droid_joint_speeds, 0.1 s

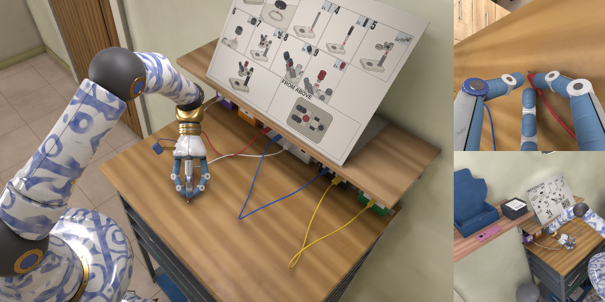R joints -24 51 12 90 150 -86 165, 414 108 882, -33 -66 -67, 27 62 -74, 12, tips 0 -16 145, 12 7 144, -11 6 144. Torso joints 533. Camera 259 -422 1655, 30 60 -75, 90 -44 0

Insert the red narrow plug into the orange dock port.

[-0.01, 0.02, 0.00, 0.00, 0.00, 0.02, 0.01, 0.87, 0.000, -0.015, 0.013, 0.031, 0.019, 0.017, -0.038, 0.020, 0.021, 0.000]
